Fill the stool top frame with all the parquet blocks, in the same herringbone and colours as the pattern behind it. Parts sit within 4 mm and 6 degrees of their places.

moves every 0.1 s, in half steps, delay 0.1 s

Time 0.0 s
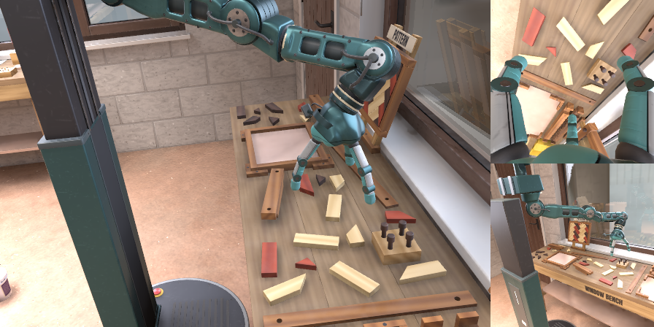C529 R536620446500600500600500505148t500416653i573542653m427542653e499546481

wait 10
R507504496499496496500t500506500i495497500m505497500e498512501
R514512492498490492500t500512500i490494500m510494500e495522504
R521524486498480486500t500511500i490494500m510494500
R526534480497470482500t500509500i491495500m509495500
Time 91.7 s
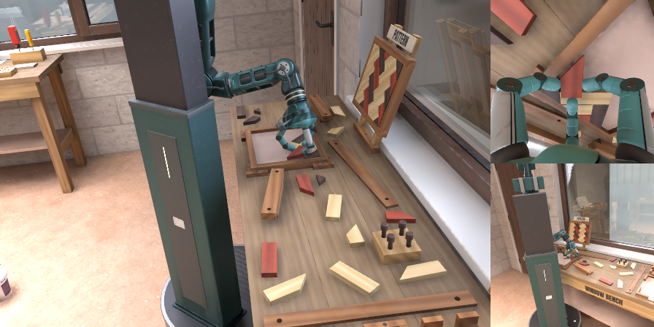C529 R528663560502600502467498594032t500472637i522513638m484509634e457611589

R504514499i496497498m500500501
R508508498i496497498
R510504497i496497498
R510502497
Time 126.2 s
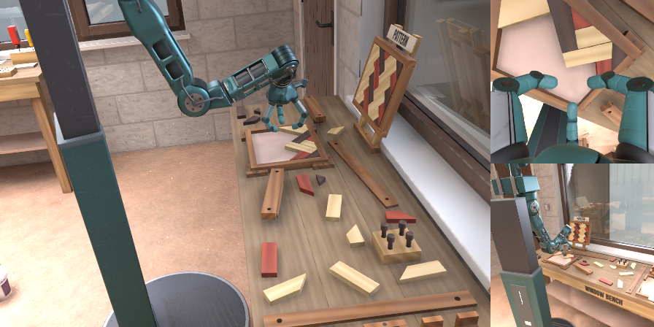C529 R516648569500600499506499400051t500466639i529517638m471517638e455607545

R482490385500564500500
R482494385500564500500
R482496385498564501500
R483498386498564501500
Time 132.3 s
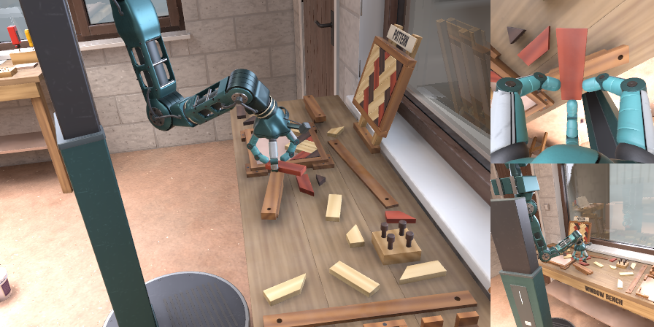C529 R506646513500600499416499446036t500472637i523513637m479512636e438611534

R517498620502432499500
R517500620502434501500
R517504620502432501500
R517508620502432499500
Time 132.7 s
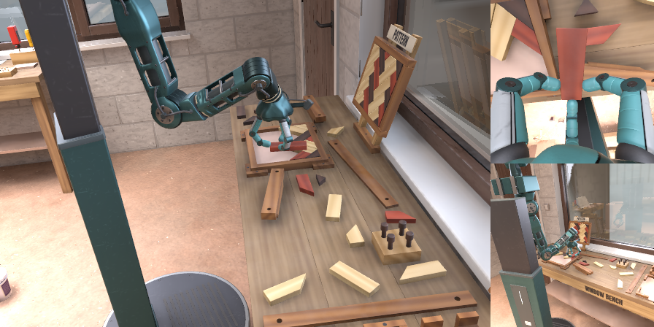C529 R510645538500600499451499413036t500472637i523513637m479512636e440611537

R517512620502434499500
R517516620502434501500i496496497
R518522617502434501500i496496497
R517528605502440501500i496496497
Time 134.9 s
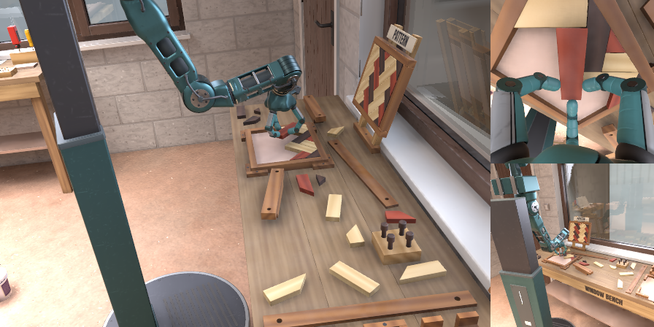C529 R515658582500600500533500406036t500471637i523513636m479512636e458606549

R501514498501498502500i497496498
R501518498501498502500i497496498
R500516500i496496498
R500514500501500502500i496496498
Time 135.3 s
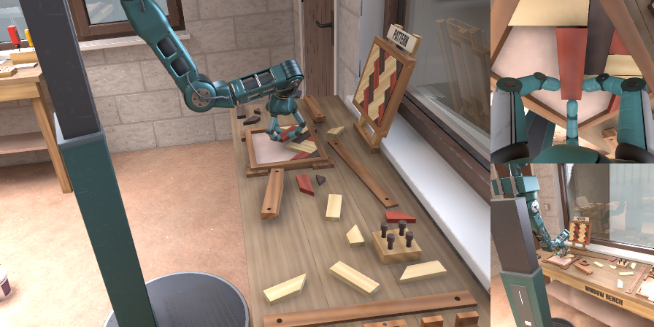C529 R516661581498600500535501406036t500471637i523513636m479512636e459606549

R500516500i497496498
R500518500i497496498
R502514501i497496498
R504508501i497496497
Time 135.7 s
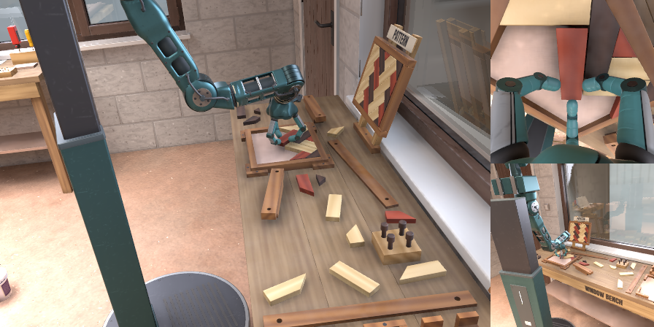C529 R515665582497600500534501406036t500471637i523513636m479512636e459605549

R509504502i497496497
R508502500i497496498
Ri497496498
Ri498497498
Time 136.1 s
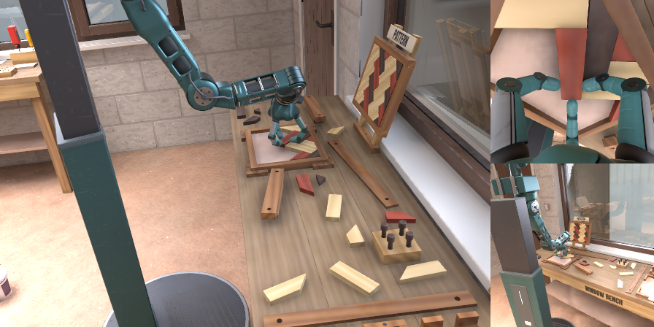C529 R517666582497600500534501406036t500471637i522513636m479512636e460605549

Rt500501499i499499499
Rt500499500i501500500m499500500
Ri501501500m499501500
Rt500498500i502501500m498501500
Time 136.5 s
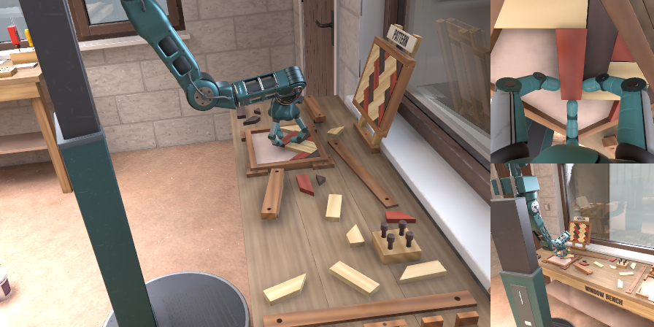C529 R517666582497600500534501406037t500471637i522513636m479512636e460605549

Rt500497500i504502500m496502500
Rt500496501i505503501m494504501
Rt500498501
hold
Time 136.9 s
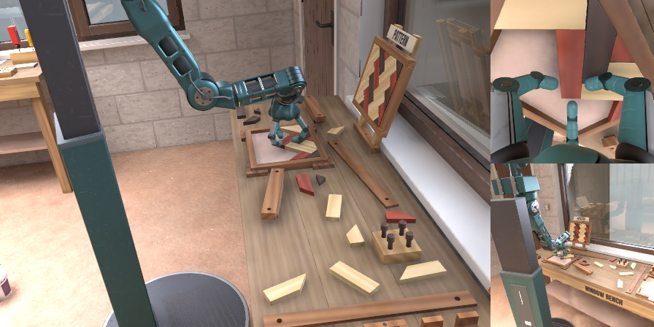C529 R517666582497600500534501406046t500467637i526515636m474515637e460605549

Ri502501501
hold
Ri502501501
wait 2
R501486498i502501502
R502472493500504500500
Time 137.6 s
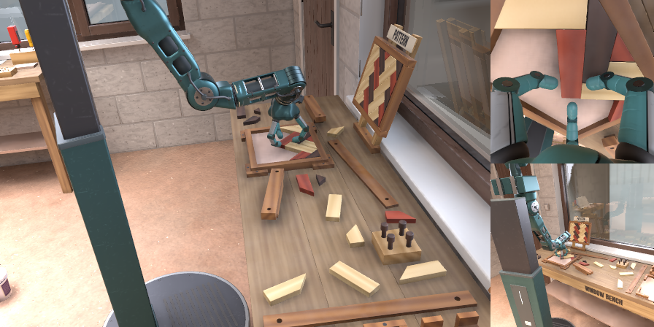C529 R517665582497600500534501406048t500467638i528516637m472516637e460605549

R506456478500512500500i501500500
R509450458500520500500t500499501i500500501m499501502
R516446431500532500500
R522450409498544501500
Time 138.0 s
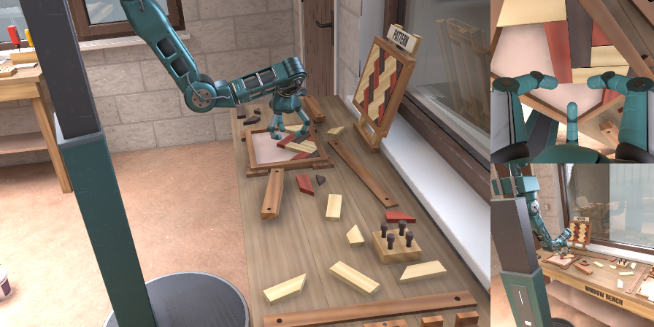C529 R518656576498600501524501403050t500467638i529517638m471517638e459605547

R525460395498550501500
R526472391498552499500
R525480389498554499500
R525484389498554499500
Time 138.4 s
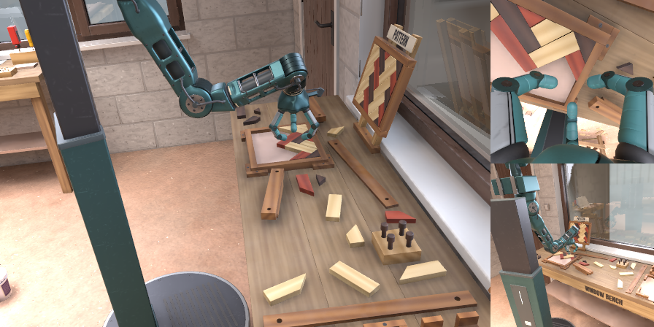C529 R524648554498600501488501401051t500466638i529517639m471517639e458606540

R527488389498554501500
R529494388498554501500
R526500387498554499500
R526504387498554499500
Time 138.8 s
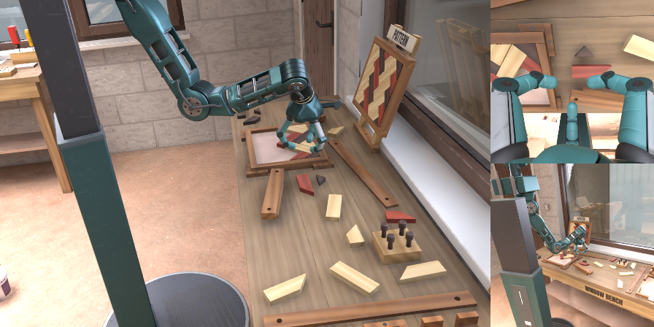C529 R529646530498600501451500413051t500466638i529517639m471517639e460605533

R527508389498554499500
R527514389498554499500
R525520389498554499500
R524528394498552499500
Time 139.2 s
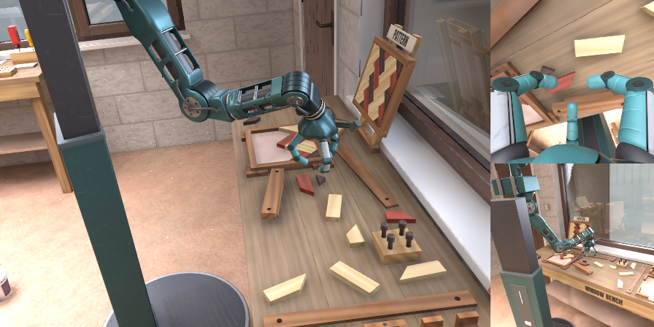C529 R535649507499600501421500439051t500466638i529517639m471517639e462603525

R521536405498546499500
R519542420498538499500
R514542444498526499500
R510542468498516499500
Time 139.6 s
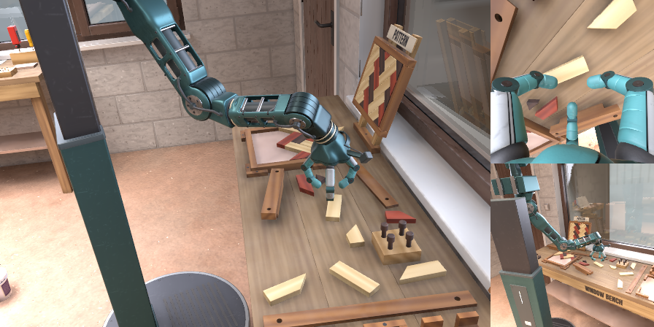C529 R539656488499600501406500466051t500466638i529517639m471517639e466599517

R504532486498508499500
R503518495
R500508500500500500500
hold
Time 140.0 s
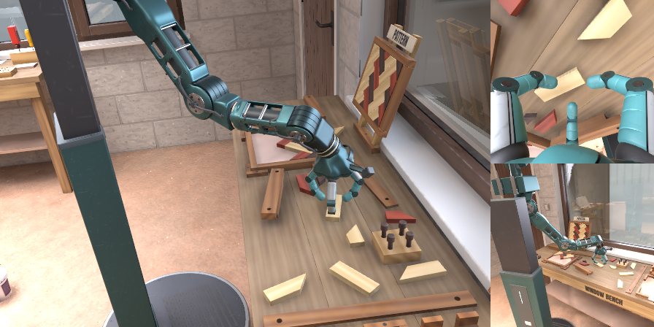C529 R540662484500600500404500471051t500466638i529517639m471517639e468597515

hold
hold
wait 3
R500508500
R500518500
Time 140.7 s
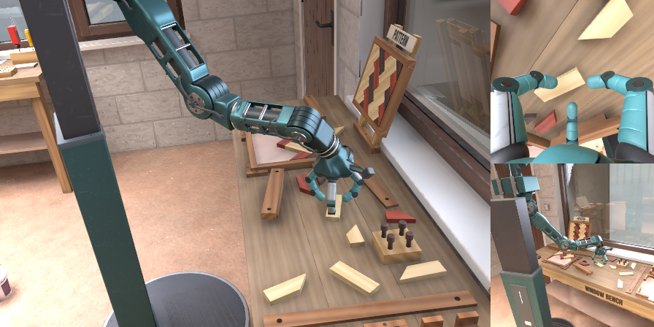C529 R540662485500600500404500471051t500466638i529517639m471517639e468597515

R500526500
R500528500
R500526500
R500520500
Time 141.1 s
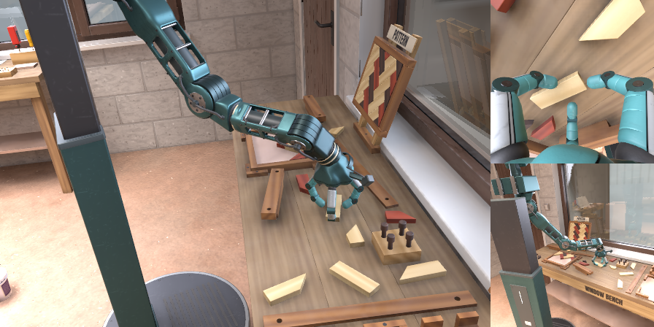C529 R540668485499600500404500471051t500466638i529517639m471517639e469596514

R500512500
R500506500t500503498i498499498m502499498
R500502500t500505498i496498498m504498498
Rm504498498
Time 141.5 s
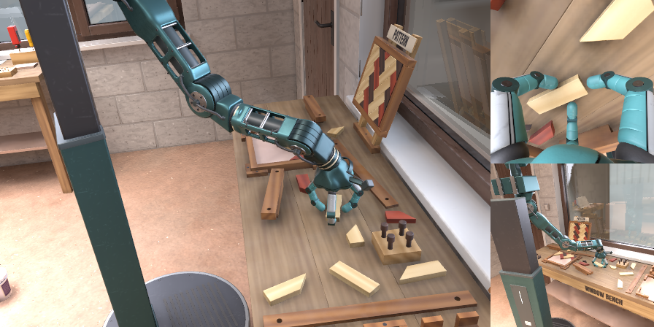C529 R540670485500600500404500471048t500468637i528516638m472516638e469596514

Ri497498499m503498499
Ri495497499m505497499
hold
Rt500503500i495497500m505497500
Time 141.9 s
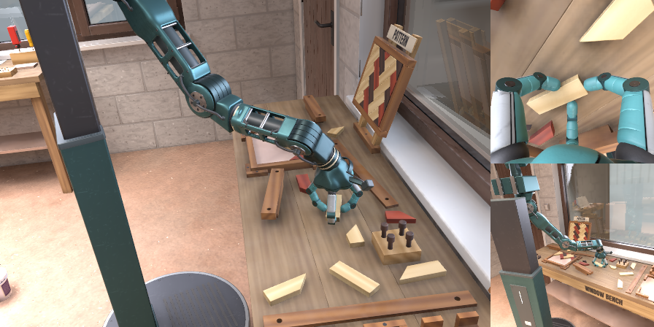C529 R540670485500600500404500471039t500471636i524514637m476514636e469596514

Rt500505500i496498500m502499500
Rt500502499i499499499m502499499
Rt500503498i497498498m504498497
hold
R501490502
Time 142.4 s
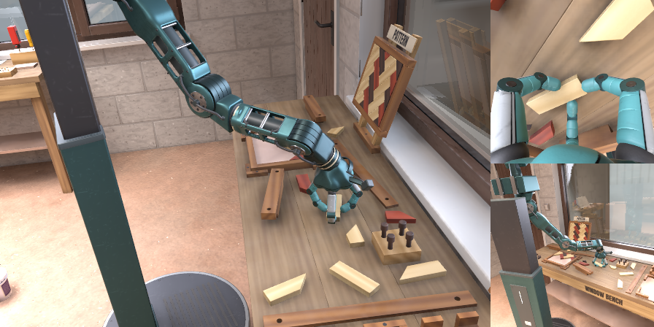C529 R540670485500600500404500471036t500472637i521512636m477513637e469596514

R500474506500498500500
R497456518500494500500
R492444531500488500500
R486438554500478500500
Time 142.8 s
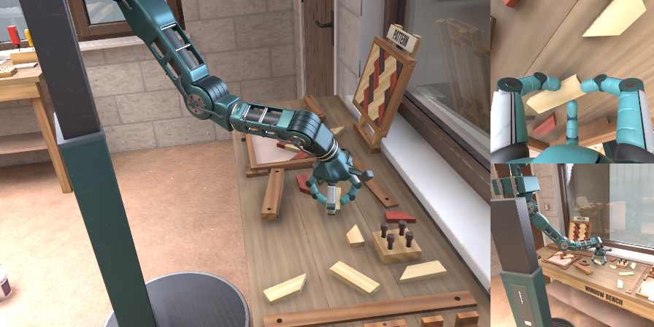C529 R539664487500600500405500468035t500472637i520511636m477513637e468597516

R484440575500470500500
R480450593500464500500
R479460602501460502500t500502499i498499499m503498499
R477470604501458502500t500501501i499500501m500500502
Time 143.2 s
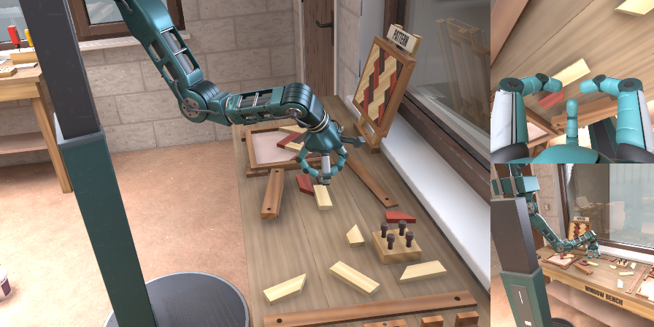C529 R536652503501600499414500448030t500474635i519511635m481511634e462602523

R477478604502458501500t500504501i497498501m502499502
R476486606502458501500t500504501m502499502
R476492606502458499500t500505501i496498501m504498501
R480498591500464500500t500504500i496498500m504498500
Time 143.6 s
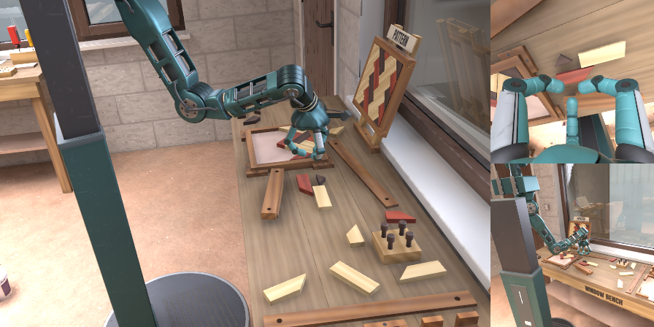C529 R531648525500600499434500425023t500479636i516509636m483510637e458605530

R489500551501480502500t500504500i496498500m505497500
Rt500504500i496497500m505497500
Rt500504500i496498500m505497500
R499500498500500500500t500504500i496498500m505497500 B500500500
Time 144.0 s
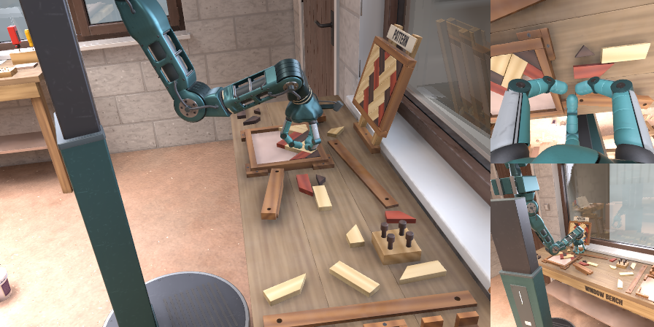C529 R529648535500600499444499417012t500484637i512507637m488507637e457606534

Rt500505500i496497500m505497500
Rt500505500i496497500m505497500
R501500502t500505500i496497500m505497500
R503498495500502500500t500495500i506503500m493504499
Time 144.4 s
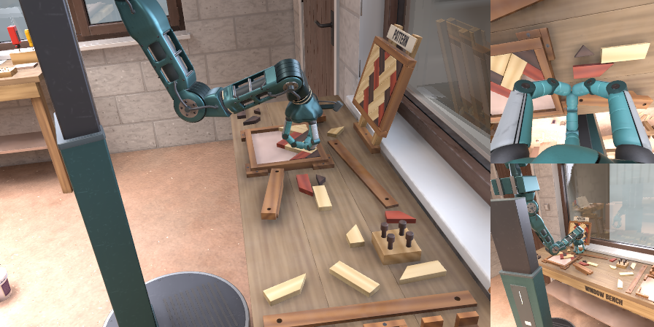C529 R529648534500600499444499417001t500489637i508504637m493504637e457607534

R504492484500504500500t500494500
R505490467500510500500
R509494450500516500500
R514502430500522500500t500497500i504502500m496502501
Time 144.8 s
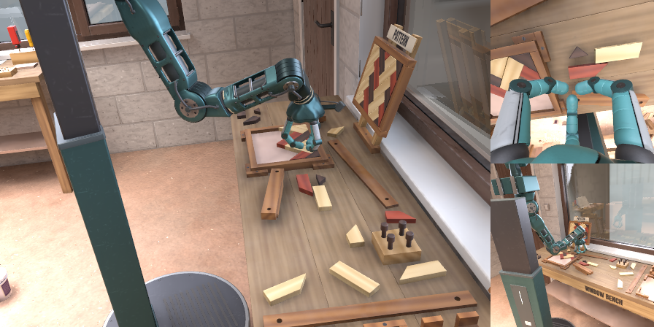C529 R529646530500600499440499420014t500484637i513507637m487508636e457606533

R517510412502526499500t500491500i508505500m492504500
R519518403502530499500t500486501i512507500m488507500
R519526403500530500500t500485502i513508502m487507502
R517536412498526501500
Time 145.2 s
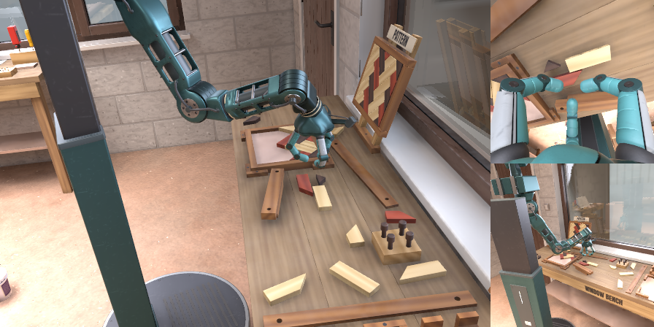C529 R533649512499600501426500433035t500473637i522513637m478513636e460604527

R514544425498522499500
R510546445499518498500t500499500
R507542467499512498500
R503534482
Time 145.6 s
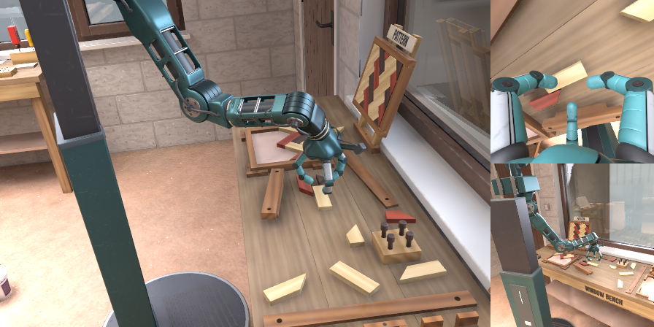C529 R536658498500600501416500445050t500466639i529517639m471517639e464601521

R502524493
R501512498
R501504502
hold
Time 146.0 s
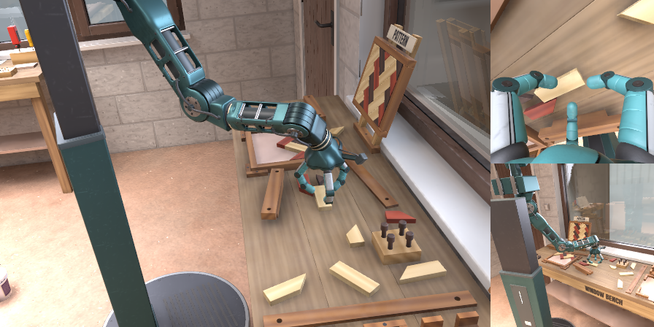C529 R536662496500600500416500446050t500466639i529517639m471517639e464600519

hold
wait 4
R498508501500502500500
R498516499
R498524499
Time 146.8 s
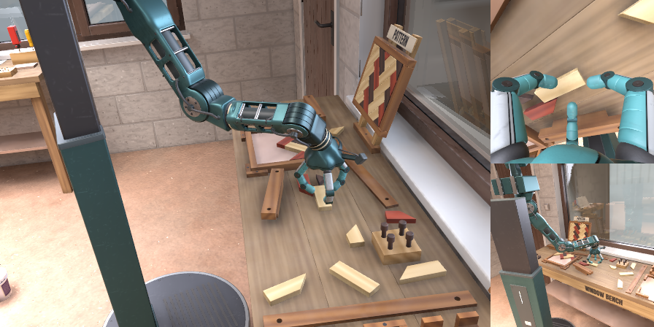C529 R536663496500600500416500446050t500466639i529517639m471517639e464601520

R500528500
R500526500
R500520500
R500512500
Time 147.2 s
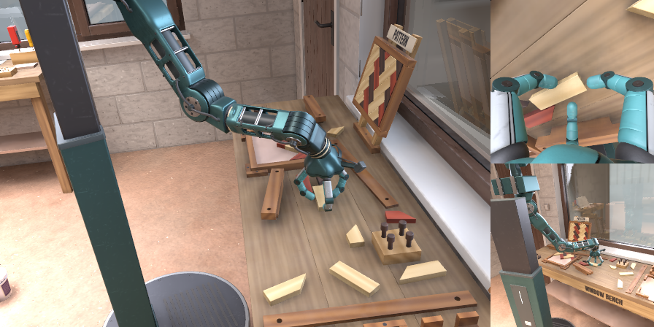C529 R536668496500600500416500446050t500466639i529517639m471517639e465600519

R500508500t500503498i498499498m502499498
Rt500506498i496498498m504498498
hold
Rt500502499i497498499m503498499
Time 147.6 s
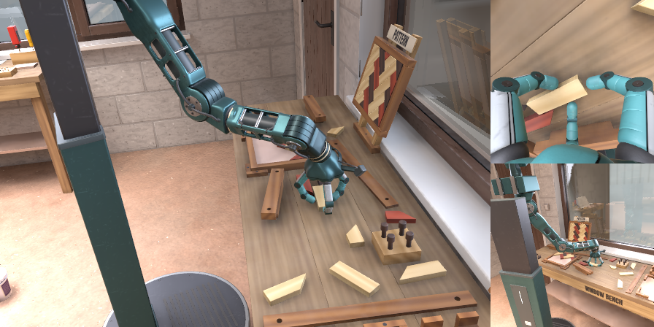C529 R536670496500600500416500446046t500469637i527516637m473516637e465600519

Ri495497500m505497500
hold
Rt500504500i496497500m504497500
Rt500505501i495497500m502499500
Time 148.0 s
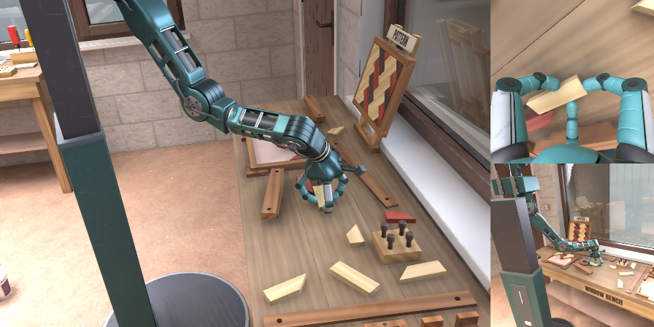C529 R536670496500600500416500446038t500471636i523513637m477513637e465600519

Rt500502499i498499498m503498498
Rt500502498i497498498m505497497
R499500502
R499486502
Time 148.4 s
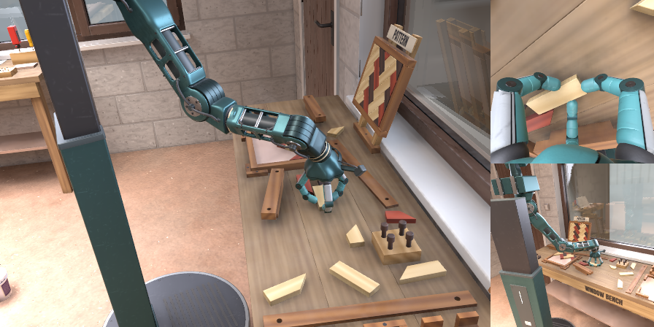C529 R536670496500600500416500446036t500471637i521512636m478513637e465600519

R499468504500498500500t500503498i498499499
R499448511500496500500
R496432522500492500500
R491420544500484500500
